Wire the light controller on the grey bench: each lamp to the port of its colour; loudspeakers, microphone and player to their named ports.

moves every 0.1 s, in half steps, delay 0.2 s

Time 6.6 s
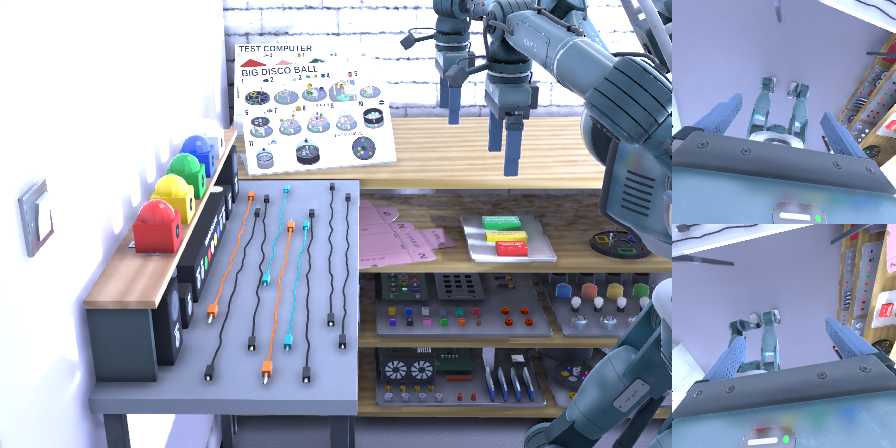C523 R557620662501600499497501600110e618573705 L566613571500600501496499600110e589569500

hold
B501499500
B504496500
B508492499
B512488499
B516484499
B520480499
B524476498
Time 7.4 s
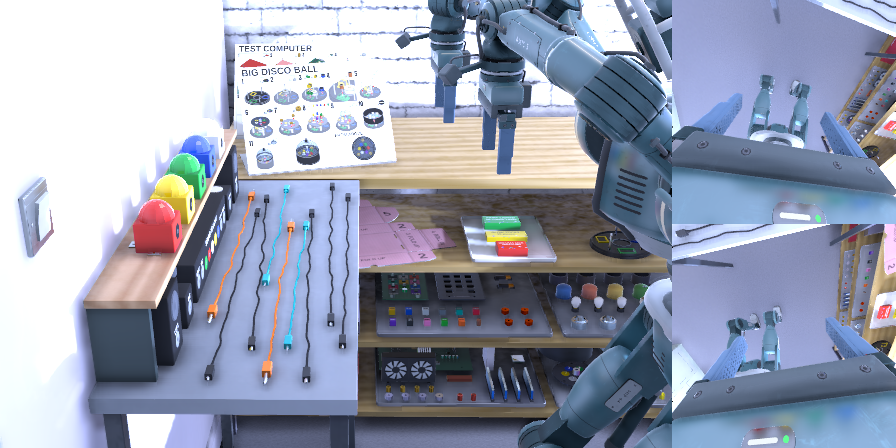C523 R554620665501600499497501600110e615573708 L563613574500600501496499600110e586569503

B527473498
B529471498
B532468498
B534466498
B536465497
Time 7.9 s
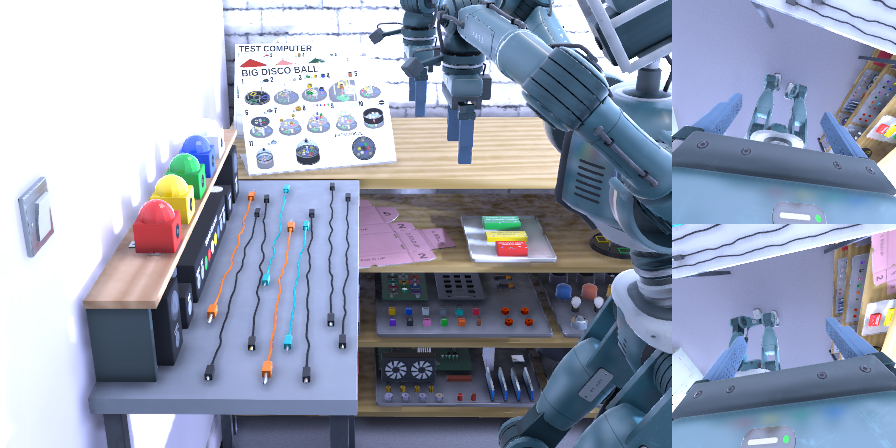C523 R540620679501600499498501600110e602573721 L549613588500600501497499600110e572569517

B537463497
B538462497
B538462498
B538462498
B537462497
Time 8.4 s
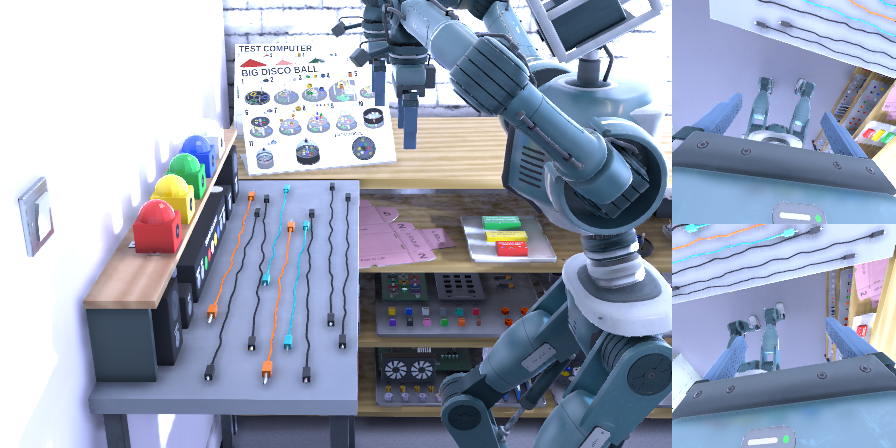C523 R521620699501600499499501600110e583573740 L529613608500600501498499600110e550569536

B536463497
B535465497
B534466498
B532468498
B530471498
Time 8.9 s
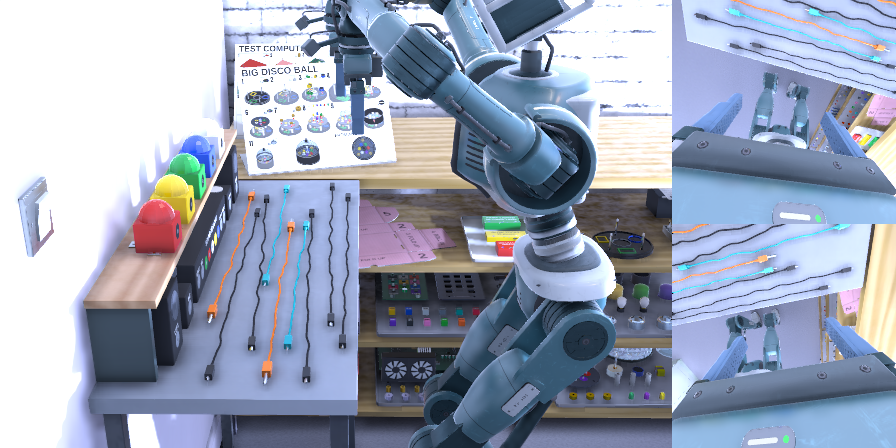C523 R501620720501600499500501600110e564573761 L508613629501600501499499600110e529569557

B527474498
B523477498
B519481499
B516484499
B512488499
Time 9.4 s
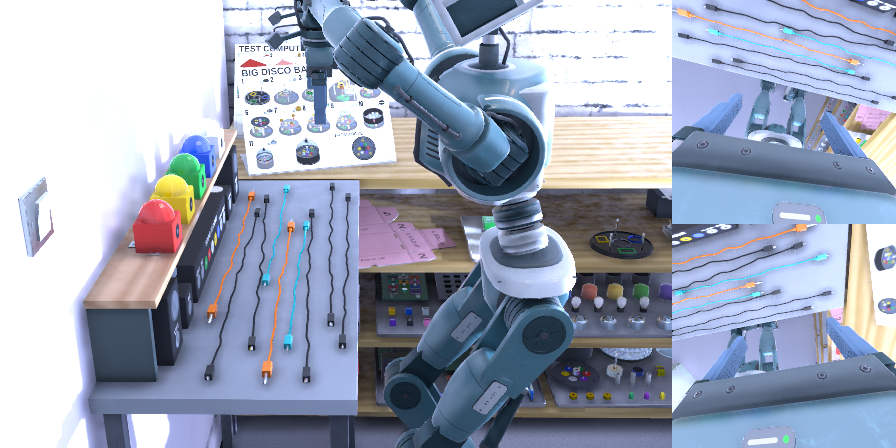C523 R486620736501600499500501600110e549573776 L492613645501600501500499600110e513569573

B508492499
B504496500
hold
hold
hold
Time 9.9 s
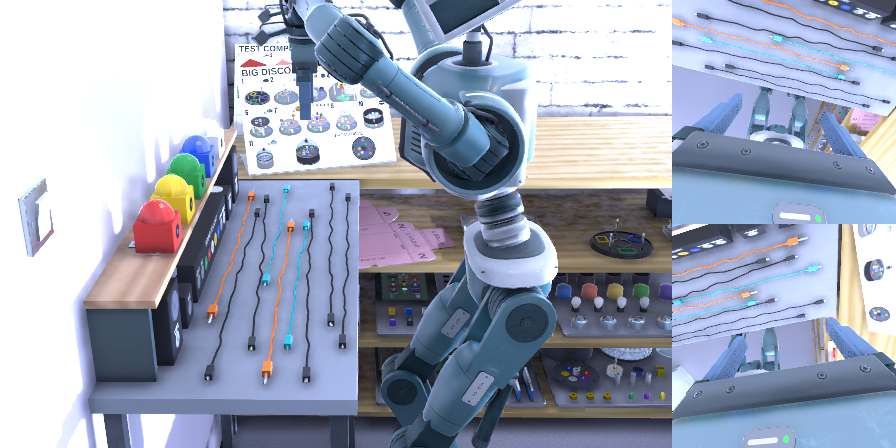C523 R481620742501600499501501600110e544573782 L486613651501600500500500600110e507569579

hold
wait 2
R501500504500502500500
R502502511500506500500
R505502521499512502500
R507504528501516503500e520506509
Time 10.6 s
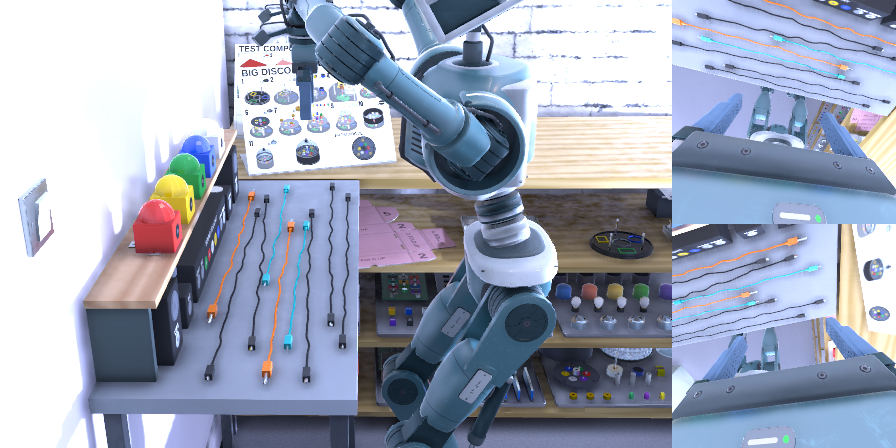C523 R481620743501600499502501600110e544573782 L487613651501600501500499600110e507569579

R509506535501518503500e524504509
R510508538499522502500e526510511
R512512543499526502500e528518517
R515516548499528502500e532522518
R518520551497532501500e534524519
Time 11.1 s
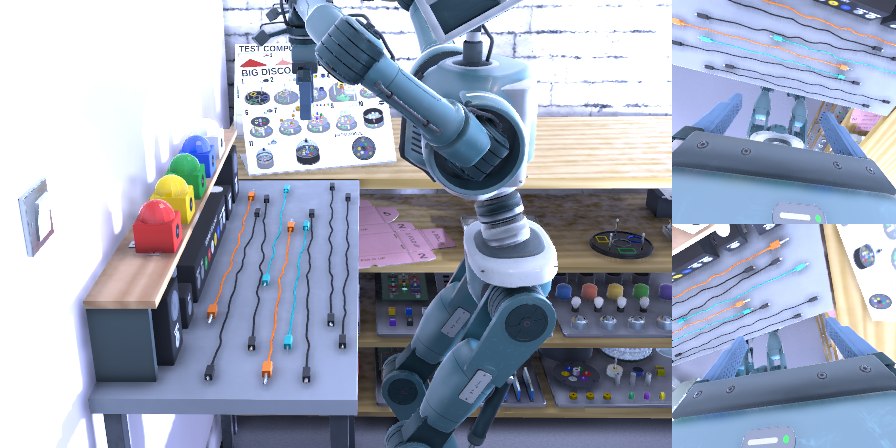C523 R483621751499600499519501598110e550575785 L487613651501600501500499600110e507569579

R520524552497534501500e533530520
R521530548496534499500e533536520
R522536544494534498500e531542520
R522542540494536498500e529546521
R520548533492536497500e525550520
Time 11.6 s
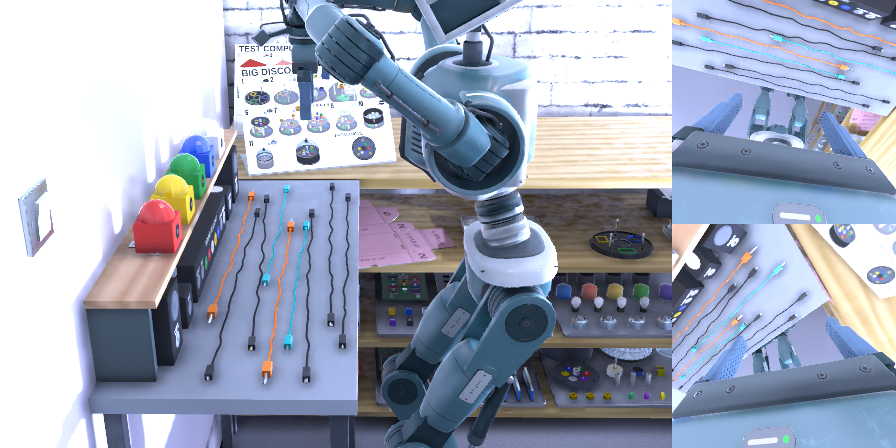C523 R488628765498600497548504588110e559583791 L487614651501600501500499600110e507569579

R516556525492534497500e521554518
R512560515491530495500e511558517
R508560503492528493500e501560515
R505562493492526493500e493562512
R498562482494524494500e488560510
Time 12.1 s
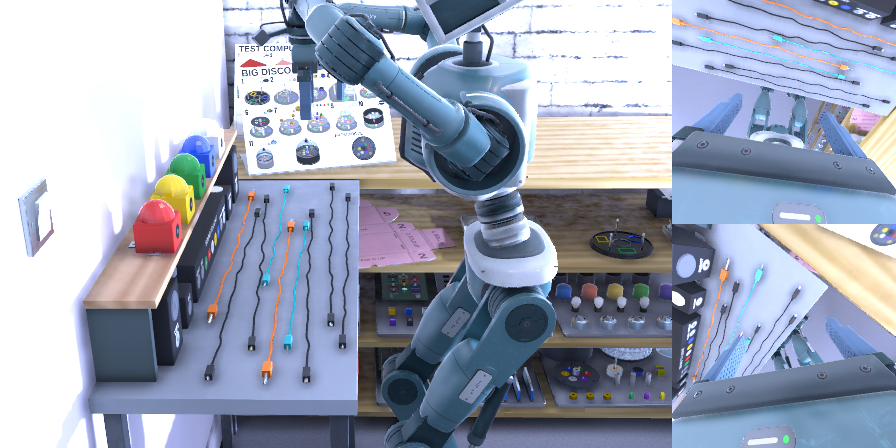C523 R492642772499599489573508568110e565598796 L487613651501600501500499600110e507569579

R491562471495520492500e475562510
R488558464496516492500e466556507
R482552455500514494500e460552500
R480546448503512492500e452544498 Le500500500
R479540446505508493500e446534496
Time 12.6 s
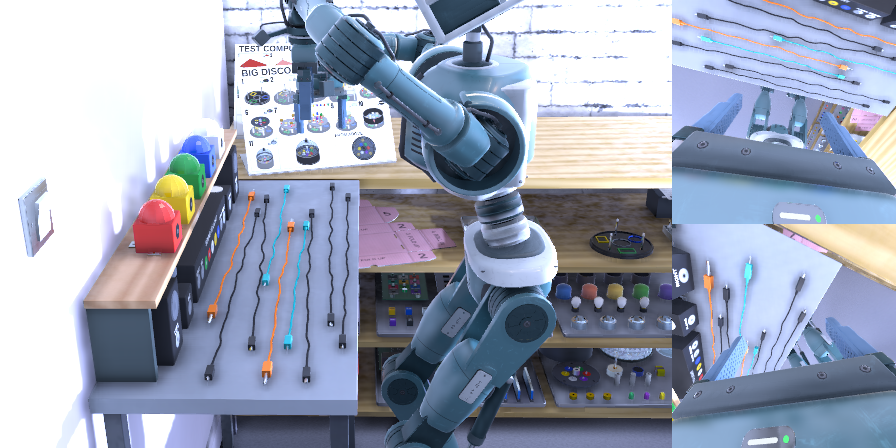C523 R491659765503599485586505551110e560614799 L487613651501600501500499600110e507569579

R475534440508506496500e436528490
R474528442511504498500e435518487
R477522447515504501500e441504487
R479514452516504502500e442492485
R479510458520502503500e440486483
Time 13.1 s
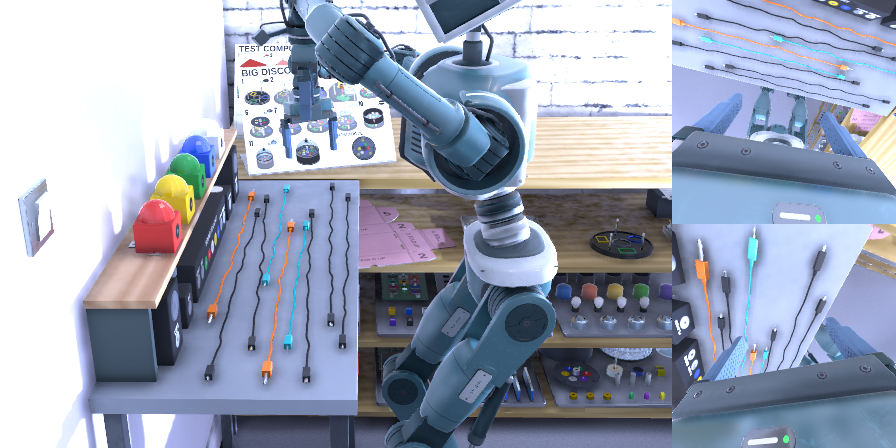C523 R485668750507599492589498546110e544623797 L487613651500600501500499600110e507569579

R479506465521502506500e442484479
R481502470523502508500e448476479 Le501500498
R483498477522502510500e452470479
R482494485524502511500e459466479 Le500496500
R483492489524502511500e461462478
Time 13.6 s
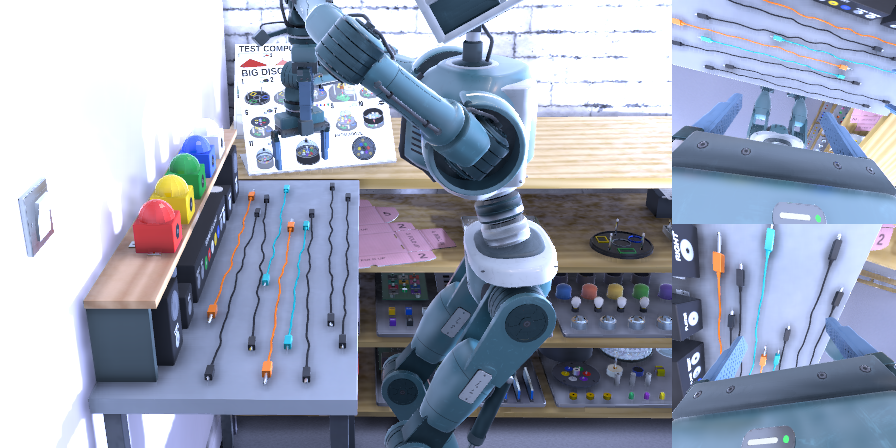C523 R480670741503600509590494543110e528619791 L487613651501600501500499600110e507569579

R485490495523502513500e468460478
R485486499521504514500e475462480
R486486503519504513500e478464479
R487486506517504511500e483466483
R489486507517504511500e485470484
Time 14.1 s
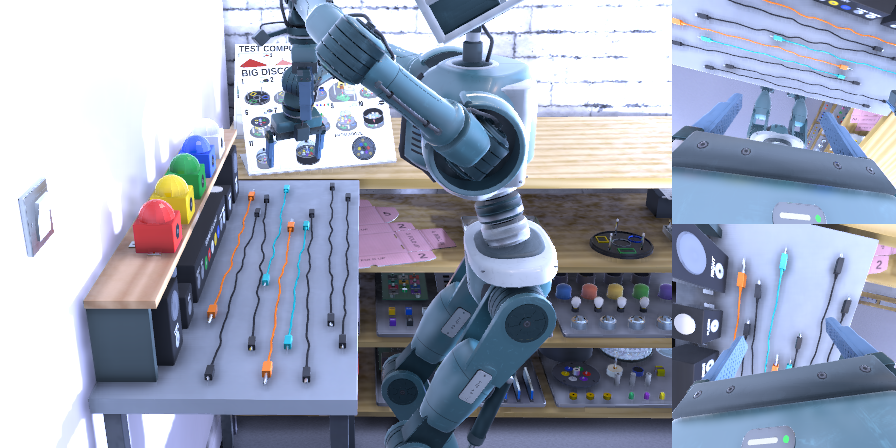C523 R475668738491594532592496539110e519609785 L487613651501600501500499600110e507569579

R491488507516502510500e490472488
R494490506512502509500e493474489
R494490506508502507500e496482492
R494492504505502504500e498488495
R497496503503500503500
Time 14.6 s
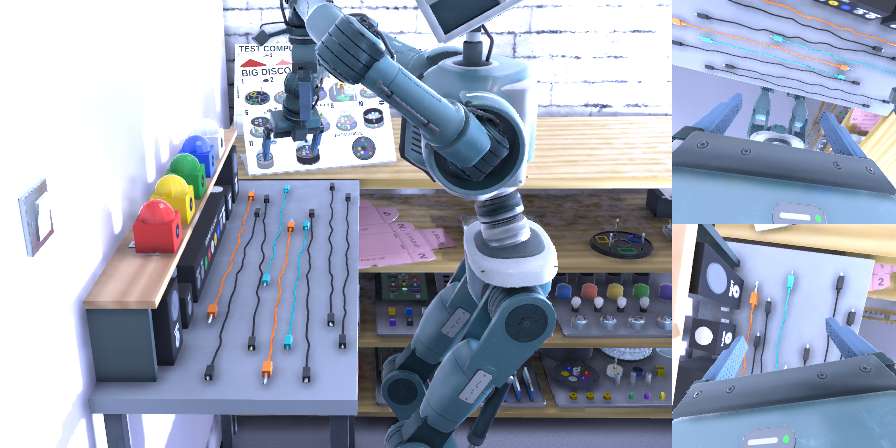C523 R473665740484588545593499536110e515601781 L487614651501600501500499600110e507569579

hold
hold
R492506497500504500492 L494510494499494502493
R486512493500506500475 L486522486498486506479
R475520487500510500500 L477536477498478510500
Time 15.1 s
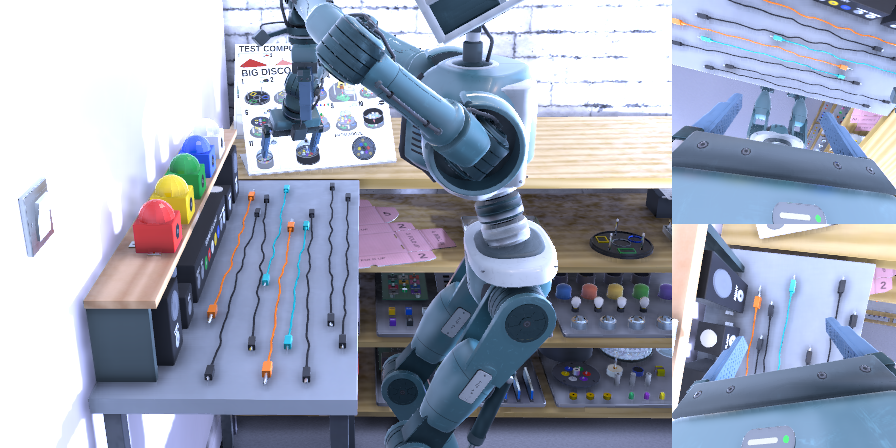C523 R472664741482587547594500535110e515599780 L487614651500600501500499600110e507569579

R467526484500512500468 L471548468498472512477
R464530483500514500500 L469554463497470514500
R462530482500514500468 L466554464497468514478
R462528482500514500500 L466554464497466514500
R462528482500514500470 L465554462495466515481
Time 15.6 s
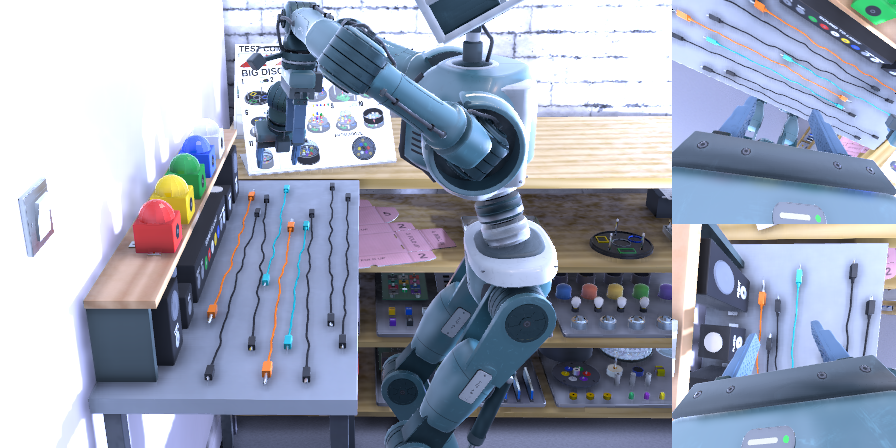C523 R464670737488587549597500525068e507601774 L480625643490599497476501597069e508572574

R464528483500514500500 L467554462495468515500e502506488
R467530484500514500478 L467554462497468514487e502506490
R473536486499512502500 L467554462497466514500
R478546490497510501500 L467556462496466516493
R489548496498508499500 L467556462496468516500
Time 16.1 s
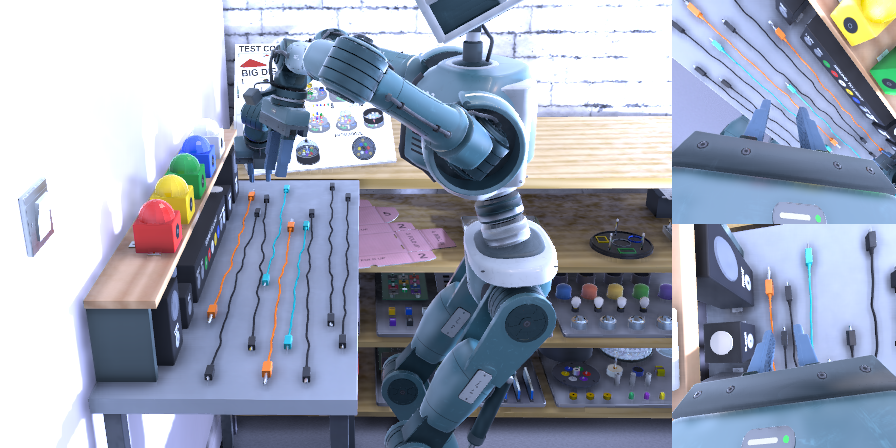C523 R454679732495586550599499511024e498606764 L471640633480597488447499585036e508575570

R496542499500506500500 L467554461497468514496
R500526500 L469554461497466514500
L467552461496466516500
L467552462495468515500e484514509
L469554463495468515500e483516513
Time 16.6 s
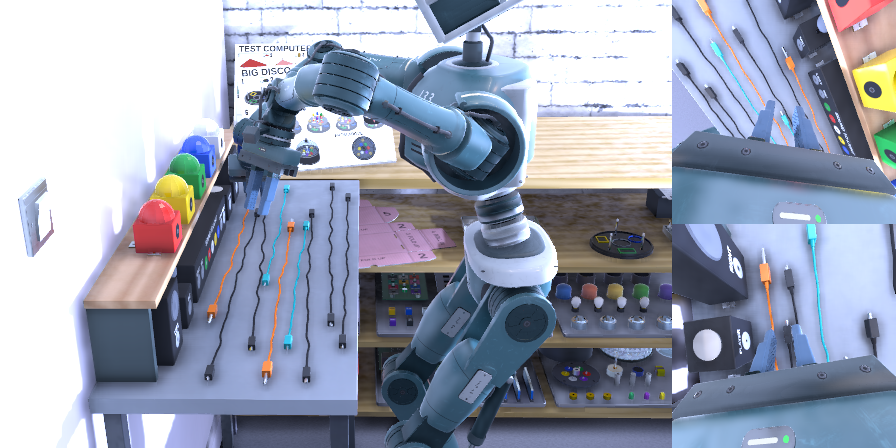C523 R452688731498587550600500506024e495612760 L462656622472593477423493564026e505580569

R500500500 L469554461497466514500e480528508
L469554461497466514500e477550494
L469554461496468516500e474568489
L469554463496468516500e479570488
L467558469497470514500e479566499
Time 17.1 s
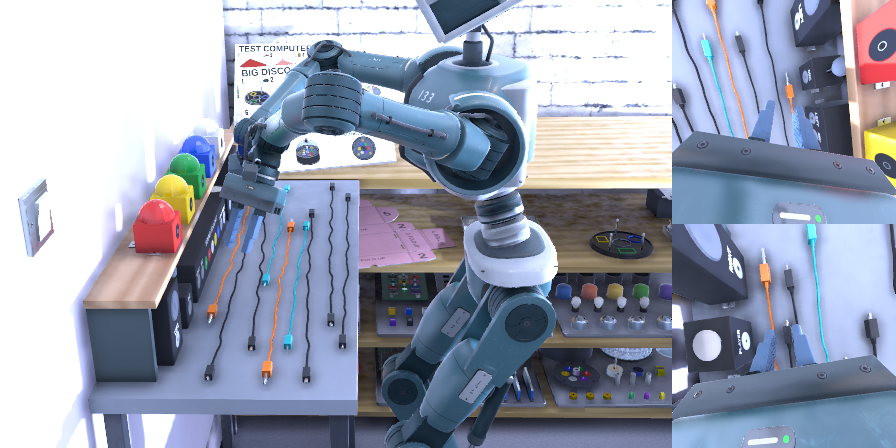C523 R452688731497587550600500506024e495612760 L454671612470588464409484538026e500587570

L465560479496474511500e476568508
L469552491497482508500e478562513
L477540498500488506500e488540510
Re501494498 L489520500e492520510
L497504501
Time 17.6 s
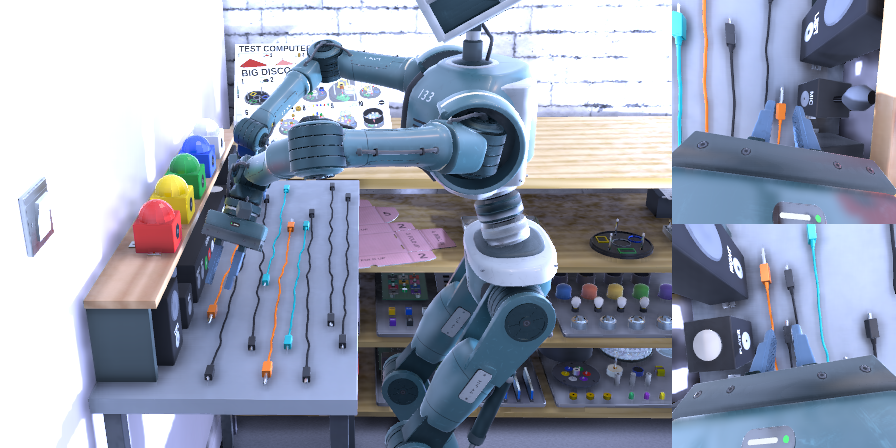C523 R452688731497587550600500506024e495612760 L446684606470584455405476517026e494606570

hold
hold
L497514501499500497500
R501502498 L494528504499502496500
R501518498 L494536506
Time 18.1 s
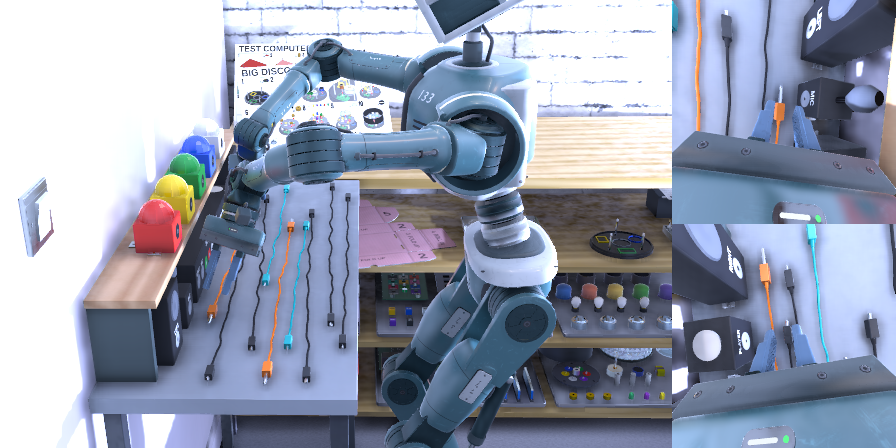C523 R452688731497587550600500506024e495611759 L444687606470584454405474515026e493608571

R501536496 L492536504499502497500
R503540497498502499500 L493530502
R503536499 L495520502500500500500
R500526500500500500500 L497516501
R500518500 L498514499
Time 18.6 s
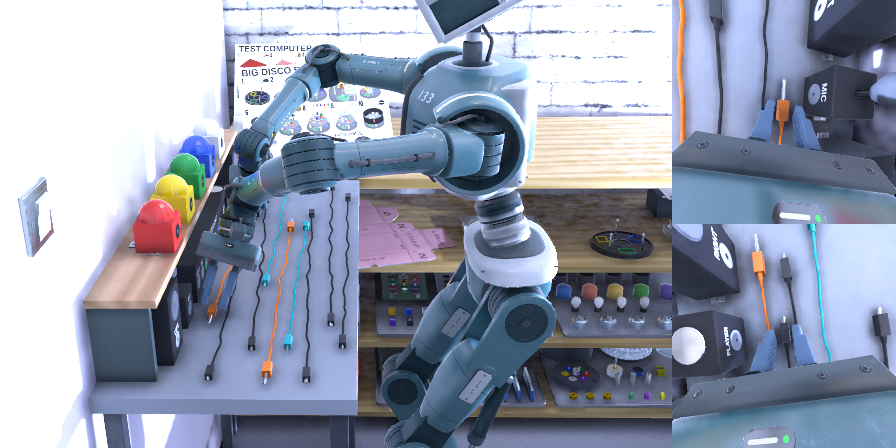C523 R453695731498587549600499505024e494614758 L442696607472584454404477517026e491613574

R500510500
hold
hold
R500506500500500500477 L498506499500500500474
hold
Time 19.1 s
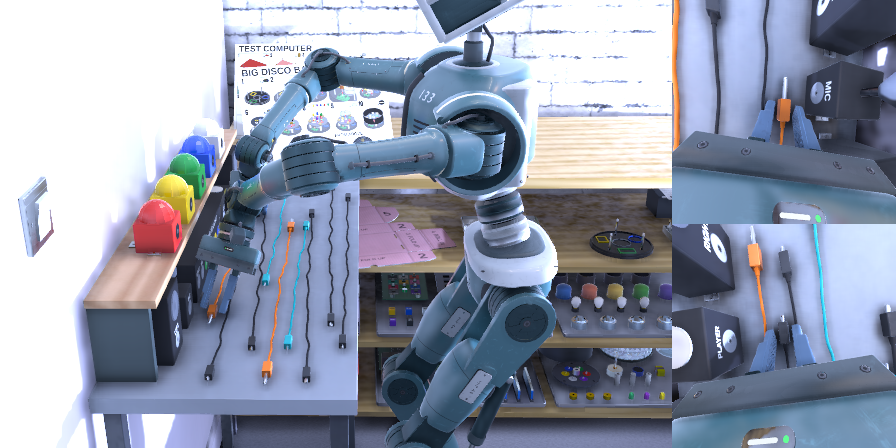C523 R453698731498587550600499505024e493616757 L442698607472584454404477516026e491615575

L498504499
hold
hold
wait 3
R497486497497494501500
R496462494497488501500
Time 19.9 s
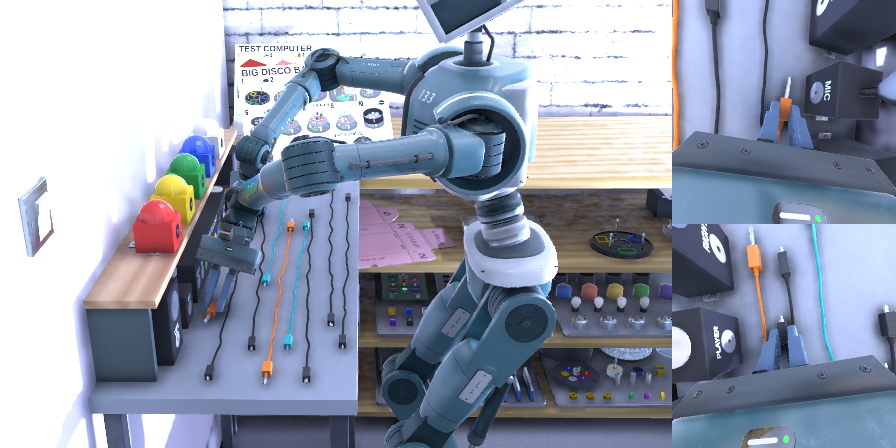C523 R453698731498587550600499505012e493616757 L442698607471584454404476517014e491615575

R495434490500482500500
R497420484503476499500
R498430471500472500500
R497448463500470500500
R495462454503466499500
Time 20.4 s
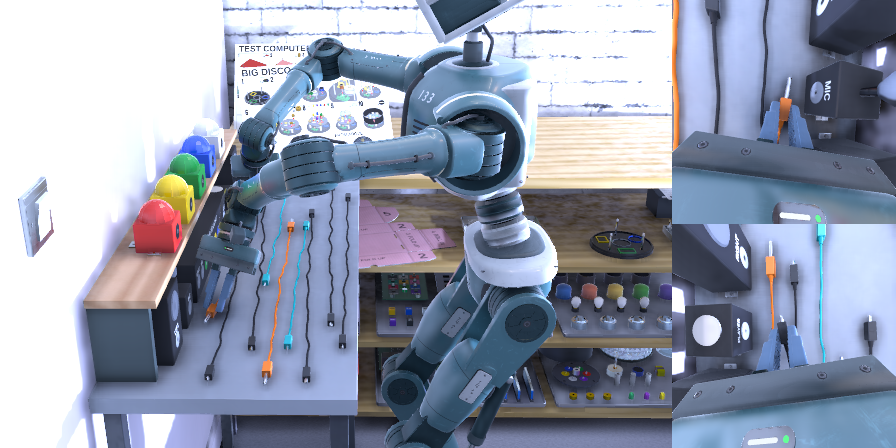C523 R452686728491587549598500518012e495609760 L442698607471584454404476517014e491615575

R494470445502464501500
R494474440500462500500
R495478443500462500500
R495484443500462500500
R495490443500462500500
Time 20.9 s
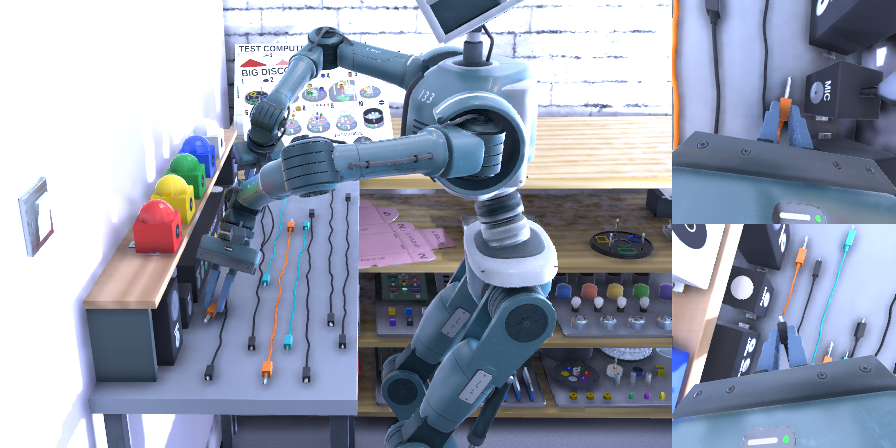C523 R452675715476587543587500549012e494603756 L442698607471584454404476517014e491615575

R494500445500462500500
R494508445500462500500
R496516445500462500500
R496522445500462500500
R496530445500462500500
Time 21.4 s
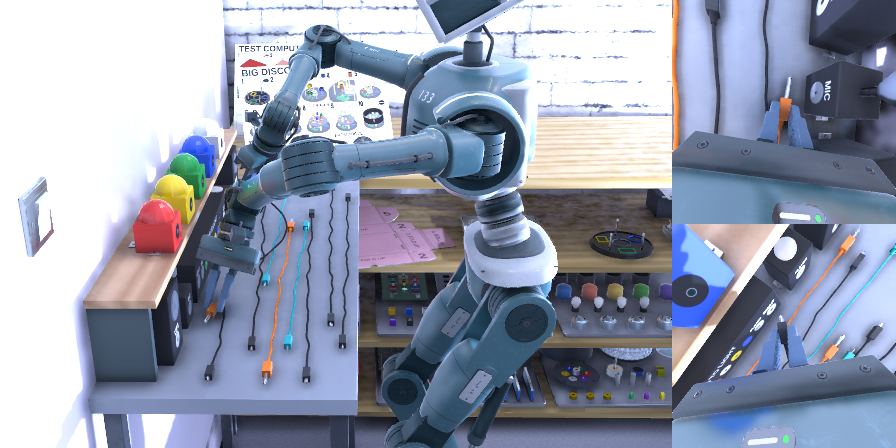C523 R451673700462587532564500577012e492602751 L442698607471584454404476517014e491615575

R496534445500462500500
R497538448500462500500
R497538450500462500500
R497534454500466500500
R497528463500472500500
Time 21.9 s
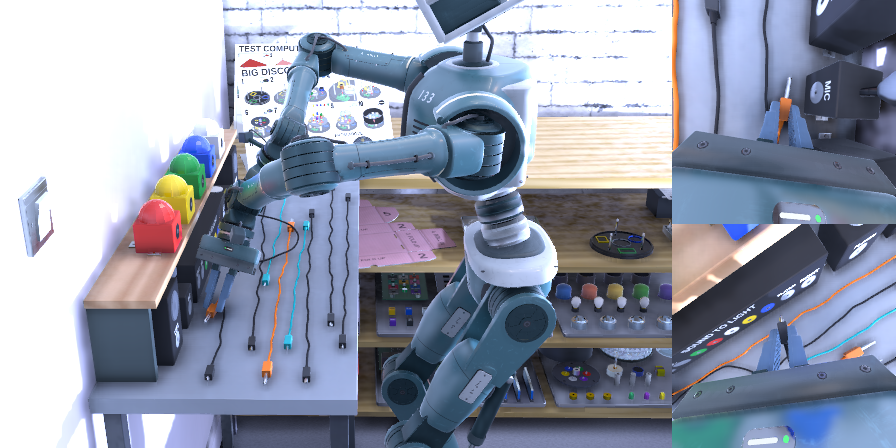C523 R450681685453586516533500594012e489606745 L442698607471584454404476517014e491615575

R494524470500478500500
R487522478500482500500
R475522487500484500500e498506495
R470520495500488500500
R478512501
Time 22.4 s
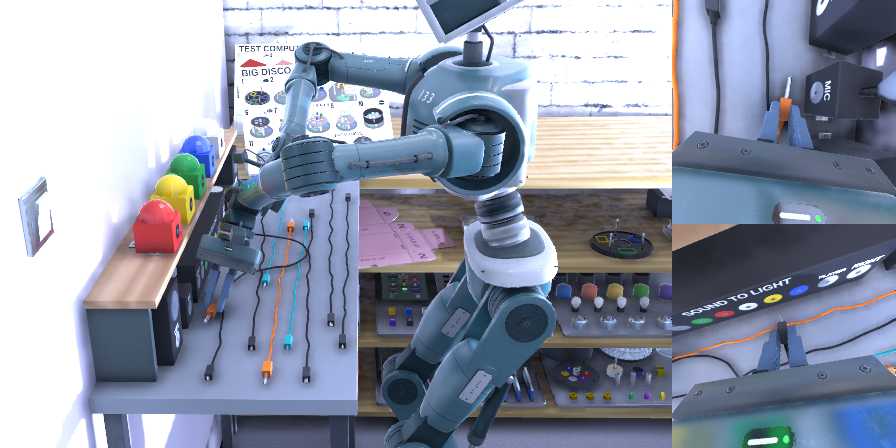C523 R449688676450586505510500600012e487610741 L442698607471584454404476517014e491615575

R493504502500498500500
hold
R500500500
R498500499
R491500501
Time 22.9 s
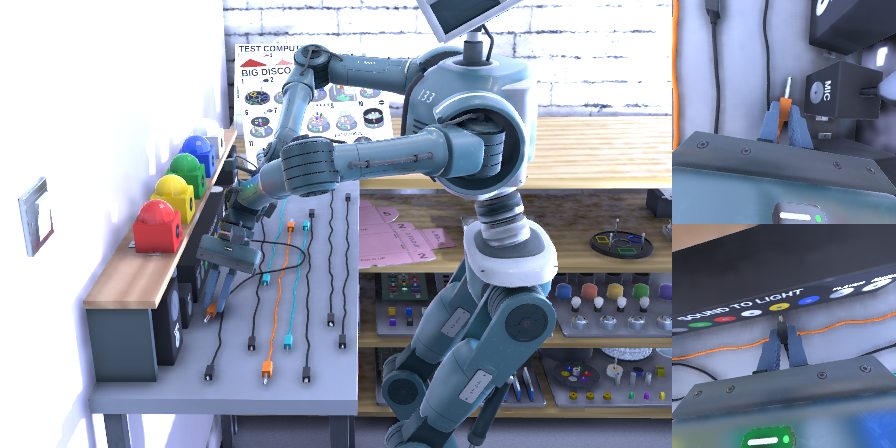C523 R445691675450586501502500600012e487611741 L442698607471584454404476517014e491615575

R485500501
R482502502
R483502500
R483500500
R478500501500500500500
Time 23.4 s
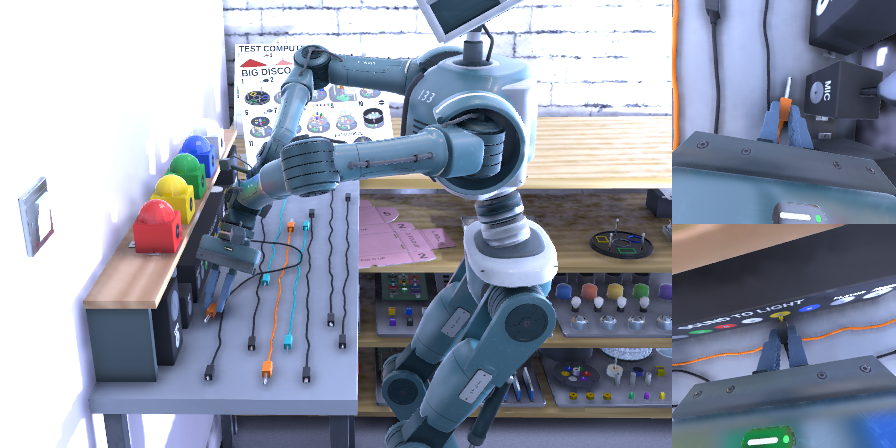C523 R442691676450586501502500600012e487611740 L442698607471584454404476517014e491615575

R470500502
R463502502
R463502502
R478504503
hold
